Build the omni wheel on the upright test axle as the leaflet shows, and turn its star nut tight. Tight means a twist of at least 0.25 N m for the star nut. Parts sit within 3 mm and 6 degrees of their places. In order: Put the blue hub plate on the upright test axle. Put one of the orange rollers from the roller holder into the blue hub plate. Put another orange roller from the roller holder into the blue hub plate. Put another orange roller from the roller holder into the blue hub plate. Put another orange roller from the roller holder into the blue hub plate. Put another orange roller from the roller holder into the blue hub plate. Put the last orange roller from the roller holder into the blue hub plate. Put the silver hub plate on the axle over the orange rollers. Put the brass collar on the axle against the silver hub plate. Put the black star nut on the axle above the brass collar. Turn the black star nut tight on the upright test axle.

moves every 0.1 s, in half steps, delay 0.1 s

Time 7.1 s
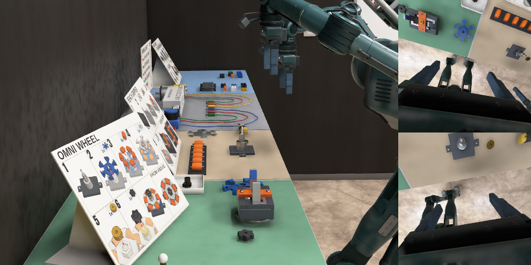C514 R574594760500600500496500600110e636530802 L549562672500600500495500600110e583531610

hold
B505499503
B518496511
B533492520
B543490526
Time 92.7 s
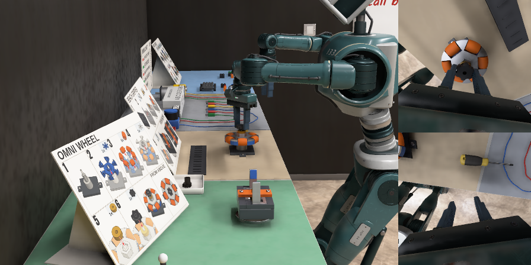C514 R566611829500600500464501593044e632564863 L534628765500600499454501589037e539566691

L498500499502622501500
L498500499502622499500
L500500500502622499500
L500500500502622501500
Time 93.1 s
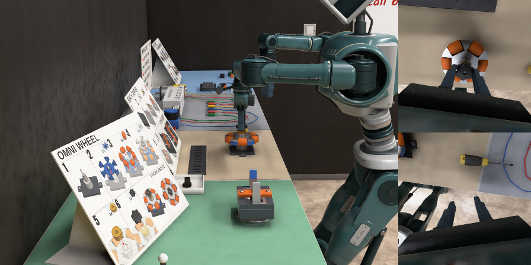C514 R566611829500600500464501593044e632564863 L534628765500600499538501592037e539566691

L500500500502622501500
L500500500501616498500
L500500500501574498500
L500500500501530498500
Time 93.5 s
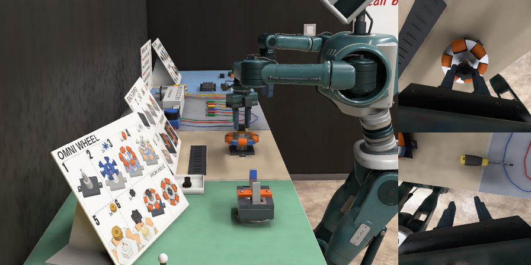C514 R566611829500600500464501593044e632564863 L534628765499600499594501535037e539567691

hold
hold
L500500500501500498514
L500500500501500498513
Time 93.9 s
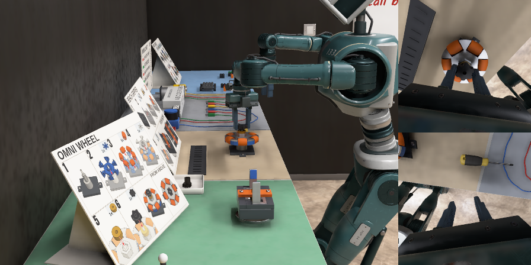C514 R566611829500600500464501593044e632564863 L534628765499600499595501530037e539567691

hold
L500500500
L500500500500492500500
L500500500500452500500
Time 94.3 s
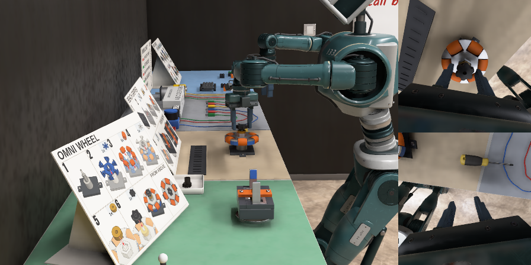C514 R566611829500600500464501593044e632564863 L534628765500600500595500530050e539567691

L500500500500408500500
L500500500500382500500
L500500500500376500500
L500500500500378500500
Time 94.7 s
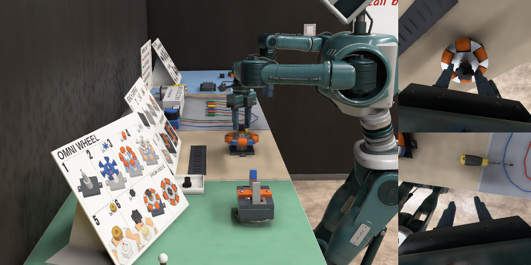C514 R566611829500600500464501593044e632564863 L534628765500600500558500582050e539567691

L500500500500378500500
L500500500501378498500
L500500500501378498500
L500500500501376498500
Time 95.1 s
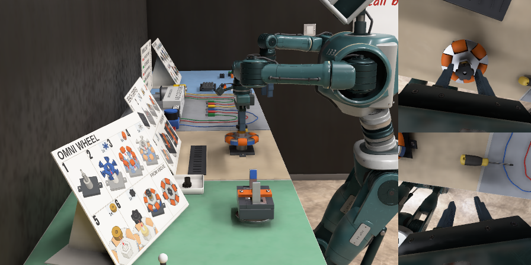C514 R566611829500600500464501593044e632564863 L534628765500600500475500597050e539567690

L500500500498378499500e501492502
L500500500498378499500
L501500502500378500500
L500500500500378500500
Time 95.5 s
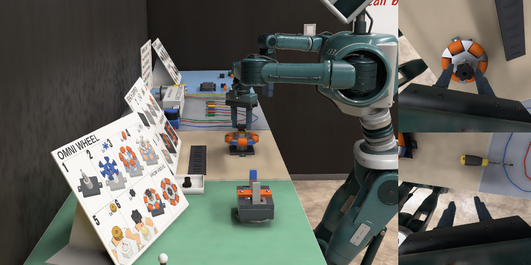C514 R566611829500600500464501593044e632564863 L534628765500600500409500542050e539565691

L500500500500380500500
L500500500500376500500
L500500500500376500500
L500500500500378500500
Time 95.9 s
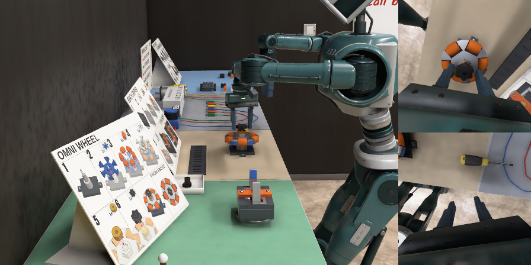C514 R566611829500600500464501593044e632564863 L534629765500600500410500457050e539565691

L500500500500380500500
L500500500500378500500
L500500500501378498500e501488504
L500500500501376498500
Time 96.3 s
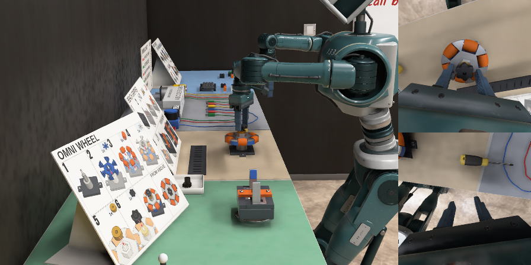C514 R566611829500600500464501593044e632565863 L534629765499600500473500404050e539564691

L500498500501378498500
L500498500498380499500
L500500500498386499477
L500502500500426500500
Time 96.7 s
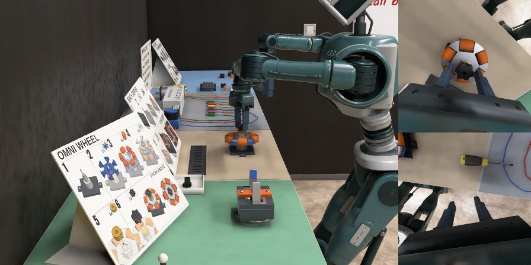C514 R565611829500600500464500593044e632565863 L534628765500600500557500418050e540562692

L500500500500470500500
hold
L500500500500508500500
L500500500500550500500
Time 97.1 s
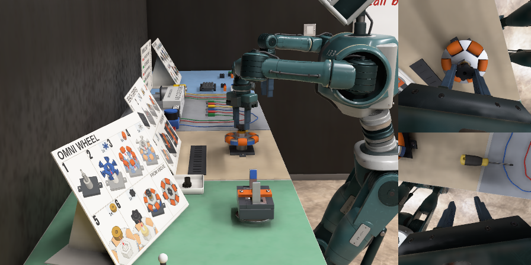C514 R566611829500600500464501593044e632565863 L534628765500600500574500433037e540562691

L500500500500594500500
L498500499500618500500
L498500499500620500500
L498500499500622500500
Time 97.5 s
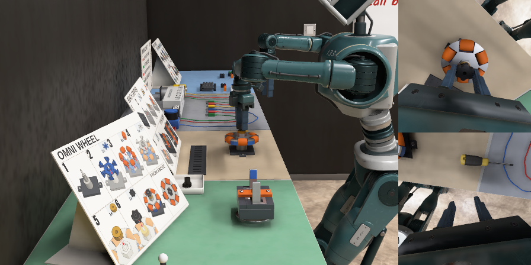C514 R566611829500600500464501593044e632565863 L534628765500600500517500401037e539563691

L498500499502622501500
L500500500502622501500
L500500500502622501500
L500500500502622501500
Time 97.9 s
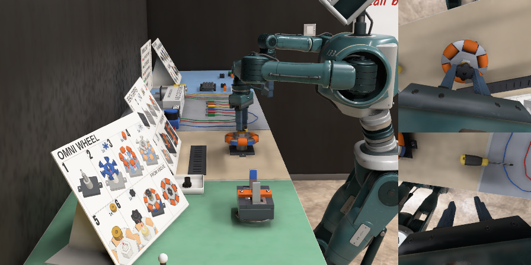C514 R566611829500600500464501593044e632565863 L534628765500600500436500423037e539564691

L500500500502622501500
L500500500502624501500
L500500500502622501500
L500500500502622501500
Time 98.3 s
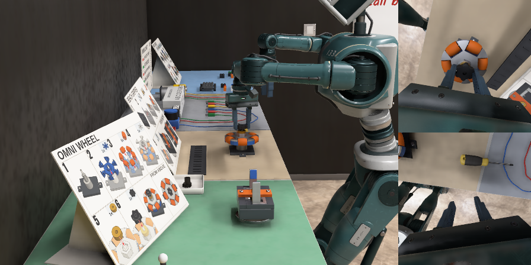C514 R565611829500600500464501593044e632565863 L534629765500600499400500500037e539565691

L500500500502622501500
L500500500502622501500
L500500500502624501500
L500500500502624501500
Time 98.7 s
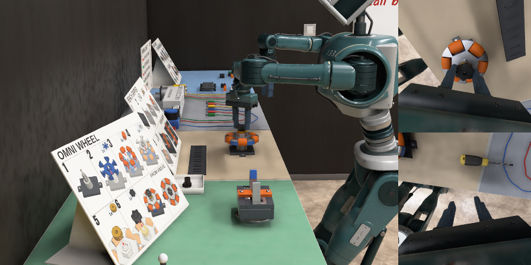C514 R566611829500600500464501593044e632565863 L534629765500600499436500577037e539566691

L500500500502622501500
L500500500502622501500
L500500500502622499500
L500500500502624499500
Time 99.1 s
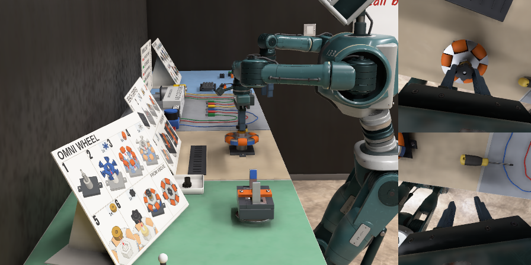C514 R566611829500600500464501593044e632565863 L534629765499600499517501599037e539567691

L500500500502622499500
L500500500502622499500
L500500500502616499500
L500500500501572498500
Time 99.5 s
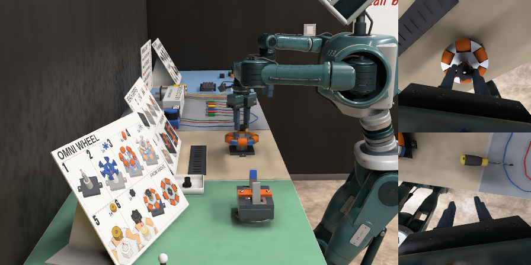C514 R566611829500600500464501593044e632565863 L534629765499600499586501551037e539567691

L500500500501530498500
hold
hold
L500500500501500498514
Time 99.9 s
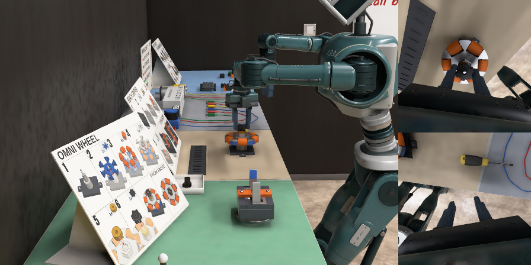C514 R566611829500600500464501593044e632565863 L534629765499600500595501530037e539567691

L500500500501500498513
hold
hold
L500500500500492500500
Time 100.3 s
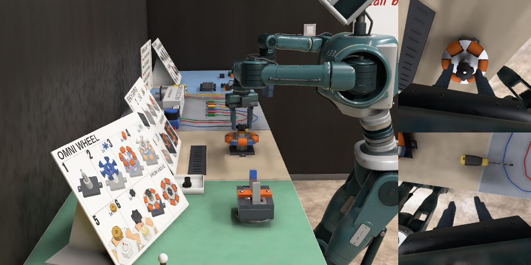C514 R565611829500600500464501593044e632565863 L534629765500600500595500530050e539567691

L500500500500452500500
L500500500500406500500
L500500500500382500500
L500500500500378500500
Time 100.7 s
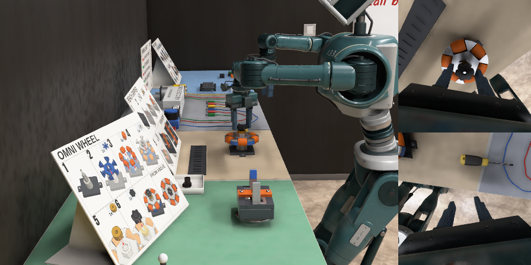C514 R566611829500600500464501593044e632565863 L534629765500600500573500568050e539567691

L500500500501380498500e500492500
L500500500501378498500
L500500500500378500500
L502500501498378499500
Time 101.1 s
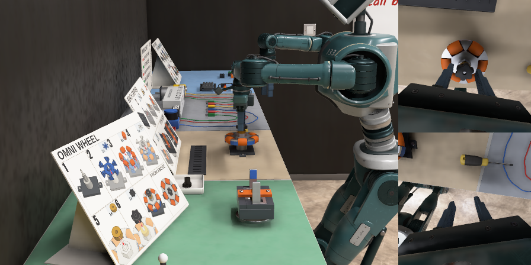C514 R566611829500600500464500593044e632564863 L534629765500600500496500600050e539566691

L502500501500378500500
L500500500500378500500
L498500499501378498500
L500500500501378498500
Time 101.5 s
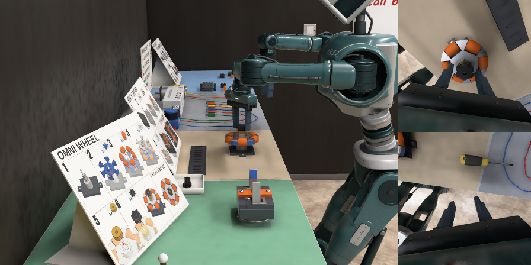C514 R566611829500600500464501593044e632564863 L534629765500600500420500560050e539566691

L500500500500380500500
L500500500500376500500
L500500500500378500500
L500500500500378500500
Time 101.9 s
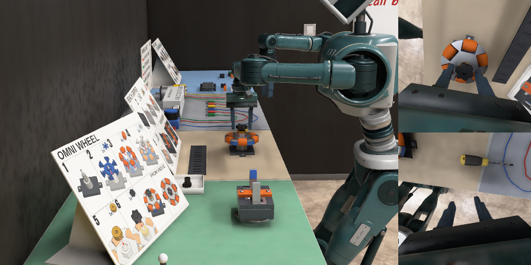C514 R566611829500600500464501593044e632564863 L534629765500600500402500478050e539565691

L500500500498378499500
L500500500498378499500
L500500500500378500500
L500500500500378500500
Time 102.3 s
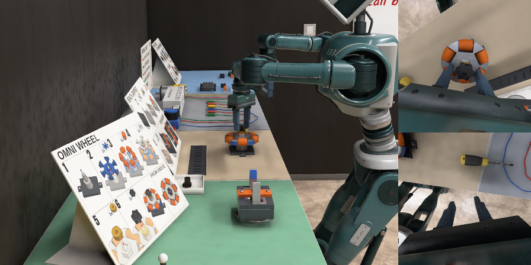C514 R566611829500600500464501593044e632564863 L534629765500600500454499411050e539565691

L501500498501378498500e500488500
L500500500501378498500
L500498500500378500500
L500500500498384499477
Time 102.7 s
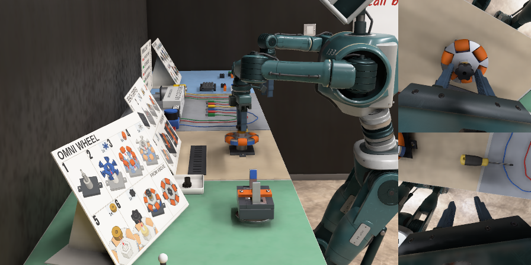C514 R566611829500600500464501593044e632564863 L534629765500600500538500408050e539563691

L500500500500426500500
L500500500500470500500
hold
hold
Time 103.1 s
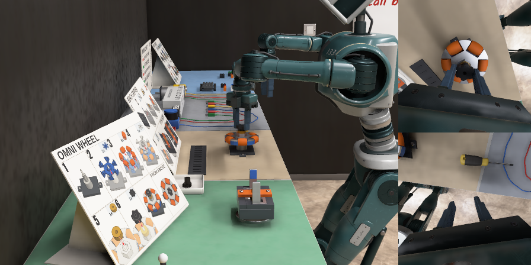C514 R566611829500600500464501593044e632564863 L534629765500600500574500433037e539562691

hold
L500500500500508500500
L500500500500550500500
L500500500500594500500
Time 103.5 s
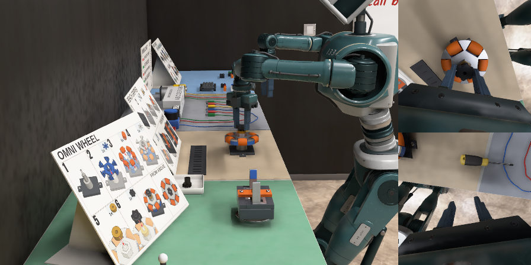C514 R566611829500600500464501593044e632564863 L534629765500600500564500423037e539563691

L500500500500616500500
L500500500500622500500
L500500500500622500500
L500500500500624500500
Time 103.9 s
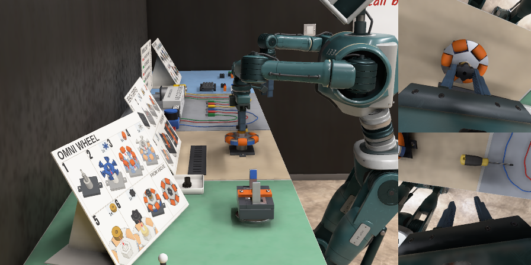C514 R566611829500600500464501593044e632564863 L534629765500600500485500401037e539564691

L500500500502622501500
L500500500502622501500
L500500500502622501500
L500500500502624501500
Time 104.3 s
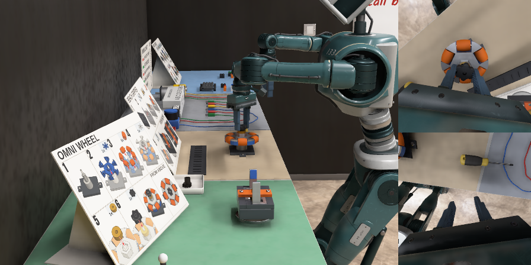C514 R566611829500600500464501593044e632564863 L534629765500600499415500448037e539565691

L500500500502622501500
L500500500502620501500
L500500500502622501500
L500500500502622501500
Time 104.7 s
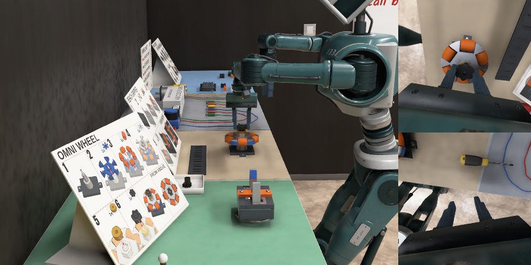C514 R565611829500600500464501593044e632564863 L534629765500600499405500531037e539566691

L500500500502624501500
L500500500502622501500
L500500500502622501500
L500500500502622501500
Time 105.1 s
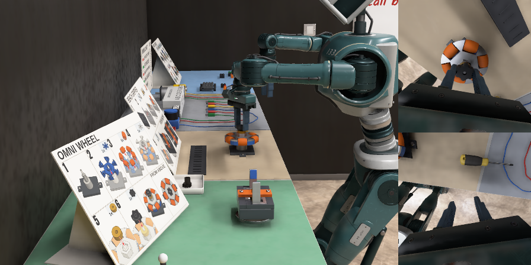C514 R566611829500600500464501593044e632564863 L534629765500600499464501593037e539566691

L500500500502622501500
L500500500502622499500
L500500500502620499500
L500500500502620499500
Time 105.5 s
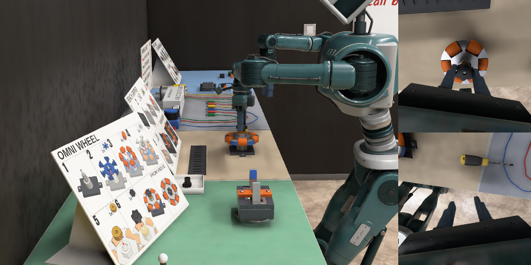C514 R566611829500600500464501593044e632564863 L534629765499600499548501587037e539567691

L500500500502620499500
L500500500502614499500
L500500500501574498500
hold
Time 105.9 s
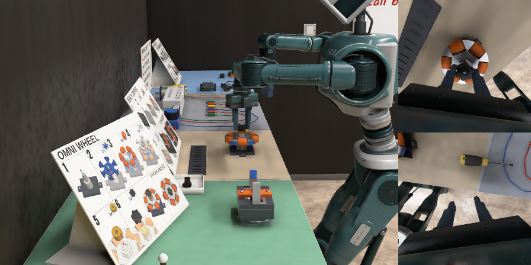C514 R566611829500600500464501593044e632564863 L534629765499600500595501532037e539567691

hold
L500500500501500498500
L500500500501500498514
L500500500501500498513
hold
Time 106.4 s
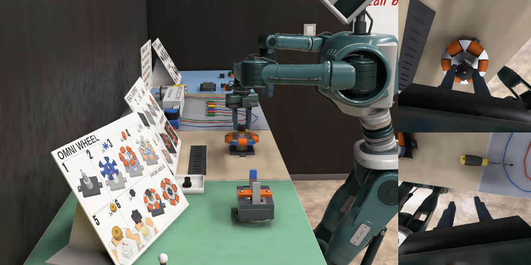C514 R566611829500600500464501593044e632564863 L534629765499600500595501530043e539567691

hold
L500500500500492500500
L500500500500452500500
L500500500500408500500
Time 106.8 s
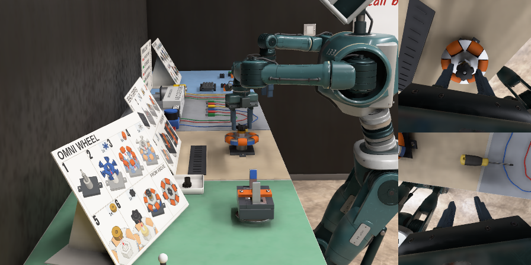C514 R566611829500600500464501593044e632564863 L534629765500600500594500535050e539567691

L500500500500384500500
L500500500500380500500
L500500500500378500500
L500500500501378498500
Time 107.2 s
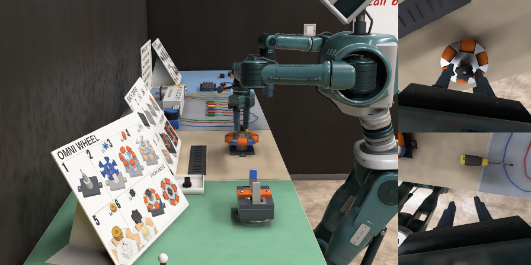C514 R566611829500600500464501593044e632564863 L534629765500600500539500592050e539567691

L500500500501376498500
L500500500500378500500
L500500500498378499500
L500500500500378500500e499492502
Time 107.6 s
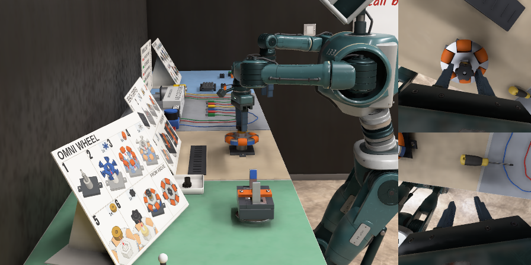C514 R566611829500600500464501593044e632564863 L534629765500600500454500589050e539567691

L500500500500380500500
L500500500500378500500
L500500500501378498500
L500500500501376498500
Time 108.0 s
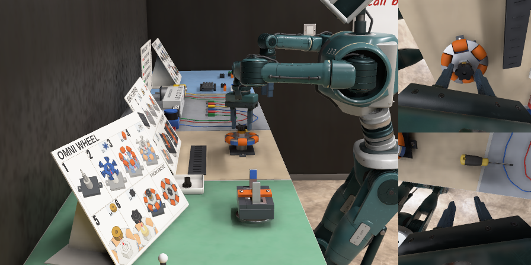C514 R566611829500600500464501593044e632564863 L534629765500600500402500522050e539566691

L500500500500378500500
L500500500500380500500
L502500501500378500500
L500500500500376500500
